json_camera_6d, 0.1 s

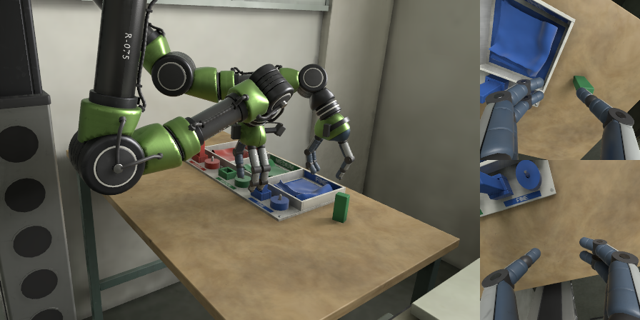R 19 43 949, -4 94 35, 45 33 -83, 60, tips 0 -39 145, 12 38 147, -12 38 146. L 229 27 1064, -4 94 35, 82 23 -53, 50, tips 0 34 146, 12 -33 146, -12 -33 147. Base. Camera 513, 4 -93 -35
{"right": {"position": [0.019, 0.043, 0.949], "rotation": [0.893, -0.126, 0.431, 0.447, 0.330, -0.831], "gripper": 0.060, "thumb": [0.000, -0.039, 0.145], "index": [0.012, 0.038, 0.147], "middle": [-0.012, 0.038, 0.146]}, "left": {"position": [0.229, 0.027, 1.064], "rotation": [0.572, -0.266, 0.776, 0.820, 0.228, -0.525], "gripper": 0.050, "thumb": [0.000, 0.034, 0.146], "index": [0.012, -0.033, 0.146], "middle": [-0.012, -0.033, 0.147]}, "base": [0.000, 0.000, 0.000]}

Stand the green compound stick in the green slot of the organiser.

{"right": {"position": [0.022, 0.045, 0.945], "rotation": [0.894, -0.124, 0.431, 0.447, 0.337, -0.829], "gripper": 0.060, "thumb": [0.000, -0.039, 0.145], "index": [0.012, 0.038, 0.147], "middle": [-0.012, 0.039, 0.147]}, "left": {"position": [0.232, 0.030, 1.060], "rotation": [0.572, -0.269, 0.775, 0.819, 0.236, -0.523], "gripper": 0.050, "thumb": [0.000, 0.035, 0.146], "index": [0.012, -0.032, 0.146], "middle": [-0.012, -0.033, 0.147]}, "base": [0.000, -0.041, 0.000]}
